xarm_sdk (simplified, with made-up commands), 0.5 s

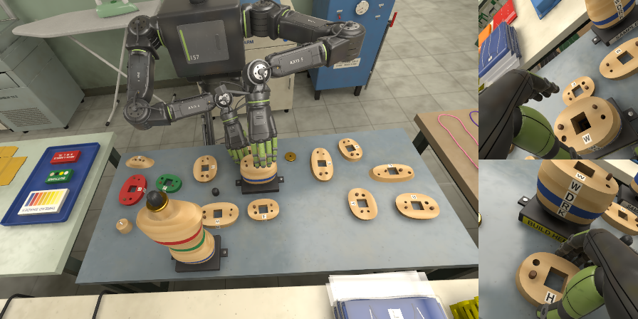R 371 121 19, -1 25 -97, 100 4 0, 71, tips 15 4 125, 21 89 126, 4 90 126, -13 88 122, -27 89 109. L 493 161 175, -1 1 -100, -100 -1 1, 95, tips 15 9 124, 21 -100 126, 4 -103 125, -13 -103 122, -28 -102 103. Base. Camera 966 161 738, -62 -8 -78, 2 99 -11
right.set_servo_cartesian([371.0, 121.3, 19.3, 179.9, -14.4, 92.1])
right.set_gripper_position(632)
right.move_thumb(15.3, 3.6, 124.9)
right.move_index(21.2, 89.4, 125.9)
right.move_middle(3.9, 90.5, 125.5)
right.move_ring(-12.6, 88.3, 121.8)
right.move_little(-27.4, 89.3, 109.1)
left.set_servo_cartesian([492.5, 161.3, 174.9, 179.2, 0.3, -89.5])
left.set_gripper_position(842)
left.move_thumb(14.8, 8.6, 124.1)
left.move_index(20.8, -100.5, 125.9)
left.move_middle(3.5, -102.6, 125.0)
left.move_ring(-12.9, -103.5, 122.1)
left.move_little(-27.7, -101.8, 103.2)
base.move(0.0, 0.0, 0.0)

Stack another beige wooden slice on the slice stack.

right.set_servo_cartesian([372.6, 117.7, 44.6, 179.9, -14.4, 92.0])
right.set_gripper_position(482)
right.move_thumb(16.8, 40.4, 119.9)
right.move_index(20.8, 68.6, 124.8)
right.move_middle(4.7, 77.7, 124.3)
right.move_ring(-12.6, 82.9, 121.8)
right.move_little(-27.4, 86.2, 109.2)
left.set_servo_cartesian([492.6, 161.4, 174.8, 179.2, 0.3, -89.5])
left.set_gripper_position(846)
left.move_thumb(15.1, 8.2, 124.3)
left.move_index(20.7, -102.9, 125.7)
left.move_middle(3.6, -103.3, 125.0)
left.move_ring(-12.9, -103.0, 122.0)
left.move_little(-27.5, -102.4, 103.4)
